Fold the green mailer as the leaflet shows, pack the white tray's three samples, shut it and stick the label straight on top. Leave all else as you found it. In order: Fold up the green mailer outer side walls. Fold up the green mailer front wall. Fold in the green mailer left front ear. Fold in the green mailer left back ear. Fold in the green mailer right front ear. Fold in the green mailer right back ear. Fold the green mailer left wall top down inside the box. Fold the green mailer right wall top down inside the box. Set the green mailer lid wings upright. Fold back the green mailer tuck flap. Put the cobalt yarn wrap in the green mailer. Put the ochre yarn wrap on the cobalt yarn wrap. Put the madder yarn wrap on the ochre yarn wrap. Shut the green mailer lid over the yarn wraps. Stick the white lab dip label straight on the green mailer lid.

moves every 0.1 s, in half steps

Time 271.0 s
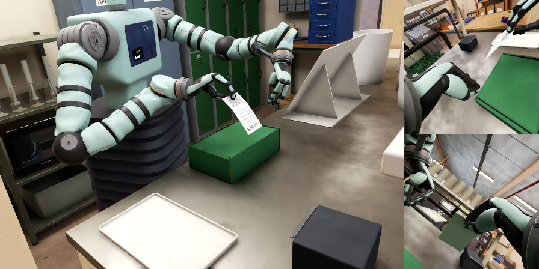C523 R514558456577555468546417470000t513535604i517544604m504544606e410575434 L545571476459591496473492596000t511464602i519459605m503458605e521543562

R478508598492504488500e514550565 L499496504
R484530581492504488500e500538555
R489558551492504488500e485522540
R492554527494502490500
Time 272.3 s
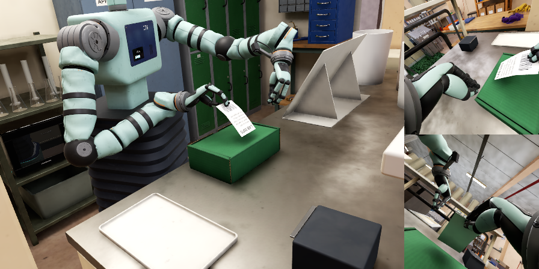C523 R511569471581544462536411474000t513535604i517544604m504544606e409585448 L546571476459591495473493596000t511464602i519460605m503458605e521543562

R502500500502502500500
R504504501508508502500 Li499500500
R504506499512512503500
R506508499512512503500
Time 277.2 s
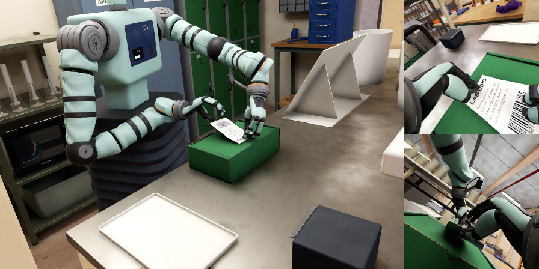C523 R506580476576550459536415462025t512519605i518556605m504556606e405589459 L524590459461592502473486595000t511467601i518461605m503462602e513542550

R480490518t501504500 Lm499495503
R482492517t501503500
R490494510
hold
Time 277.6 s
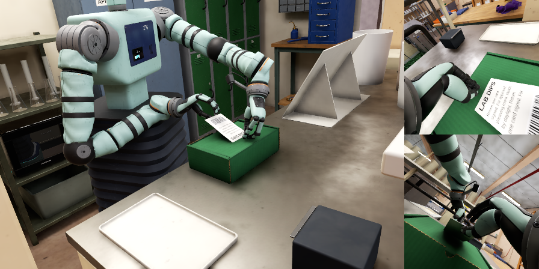C523 R503578479576551459536415462021t513523605i518556605m504556606e403589460 L524590459461592502473486595000t511467601i518461605m503461603e513542549

hold
hold
Rt500499499
R500498502
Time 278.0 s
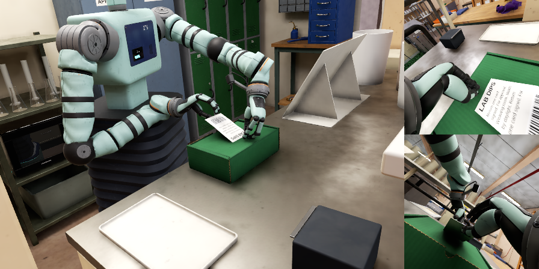C523 R503578478576550459536415462020t513523604i518556605m504556606e403589460 L524590459461592502473486595000t511467601i518461605m503461603e513542549

R500500500t499499499
Rt499499500
hold
hold
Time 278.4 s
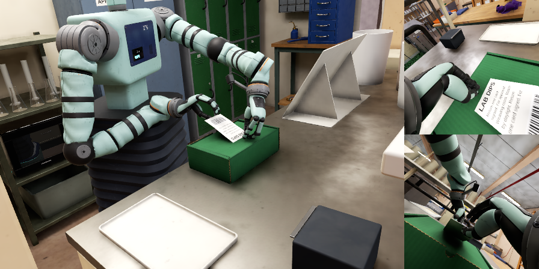C523 R503578478576550459536415462022t512522604i518556605m504556606e403589460 L524590459461592502473486595000t511467601i518461605m503461603e513542549

Rt500499500
hold
Ri500496500m499495499 L499494504i500501500
Rm499494499 L501474506
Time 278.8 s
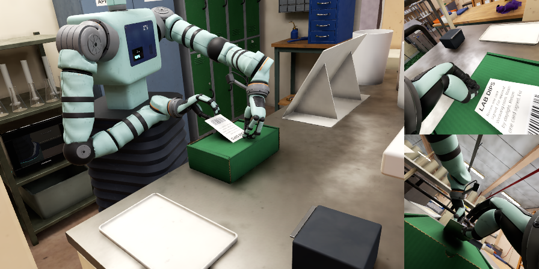C523 R503579478576550459536415462020t512521604i518555605m503553605e403589460 L524589459461592502473486595000t511466601i518461605m502459605e513542550

Ri500496500 L506462510498504498500t500499500
Ri500496500m500495500 L513468517496516491500t500502501i500498501m500498501
Ri500496500m500496500 L515478524493526484500t500507501i500492501m500494500
Ri500496500m500496500 L515484526494530482500t501508501i501489502m500493500
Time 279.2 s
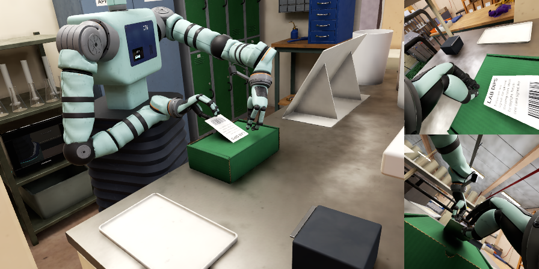C523 R503578478576550459536415462015t512521604i518550605m503547605e403589460 L528583462469595504486491599001t510470602i518458605m502454605e517540553

Ri500495500m500495500 L515484526494530482500t501507501i500491501m501493500
Ri500495500 L515484524493530484500t501504501i500491501
Ri500495500m500496500 L515486524493530484500t501503501i500492499m501496500
Rt500501500i500497500m501500500 L517486524494530482500i500493499
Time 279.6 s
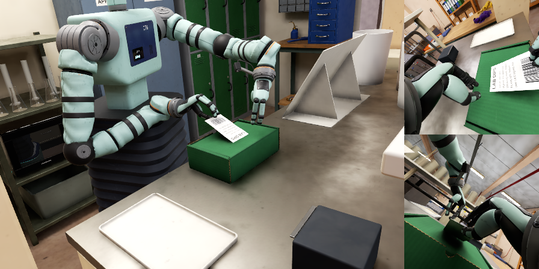C523 R503578478576550459536415462010t512521604i518544606m503543605e403589460 L532581467483598504508497600014t511476603i518451607m503448605e519540557

R500490502t501506500i500498499m500500499 L515486526494530482500t501502501i500493499m500497500
R505476497t501510499i500497498m500499499 L515484526494528482500i500496499
R510466492t501510498i500496498m500498499 L515484526496528483500t501502501i500497500m500497500
R517466487t501509497i500496498m500496499 L517486524496530483500
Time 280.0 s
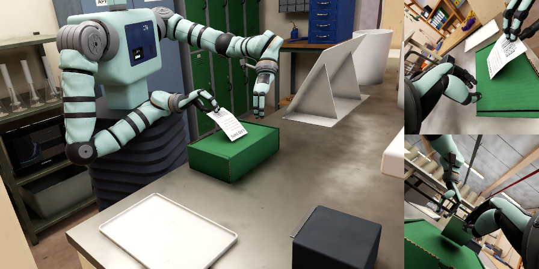C523 R505574477576551459536415462000t513530603i518541604m503542604e404590460 L536578472498600502530499595020t512478604i518445606m503445605e521540561

R522472482t500506498i499496499 L514488519495524487500i500498500
R526482477e527496481 L506492511497512493500t500499501
R526488475i499496499m501498500e527494479 L499496506498504498500t500499500
R528492475t500506499i500495499m501497500
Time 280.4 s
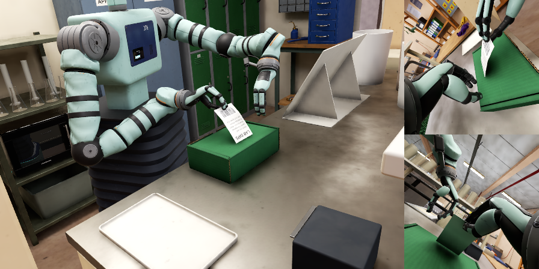C523 R511570471576551459536415462000t513530603i517540604m504540604e410589457 L538577474503600499538499592021t512478605i518444605m503444605e522540562

R525494481
R512496492t501507498i500495498m500497499
R500496500t501508498i499494498m500496499
hold
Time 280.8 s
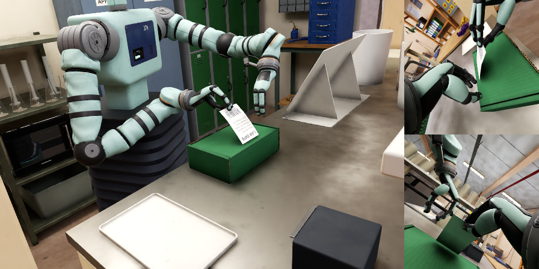C523 R513570469576551459536415462000t513530604i517539604m504539605e412588455 L538577474503600500538499592021t512477604i518444605m503444605e522540562

hold
Rt501509497i500494497
Ri500493497
hold
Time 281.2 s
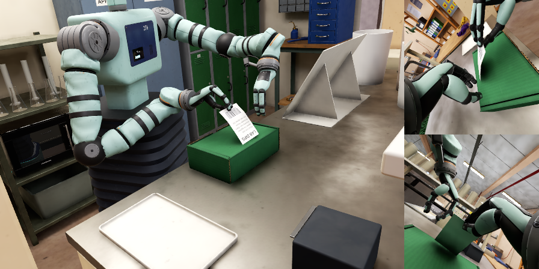C523 R513570469576551459536415462000t513530604i517539604m504538605e412588455 L538577474503600500538499592021t512477604i518444605m503444605e522540562

hold
hold
hold
R497502505492500498500
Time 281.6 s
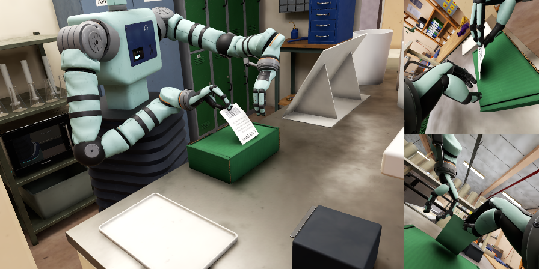C523 R513570469576550458536414463000t513530604i517539604m504538605e412588455 L538577474503600500538499592021t512477604i518444605m503444605e522540562

R494508509486498497500i500494498m500496498 L496498499
R492514510490498498500 L482500488
R489520512 L469502475
R485524513 L462504469
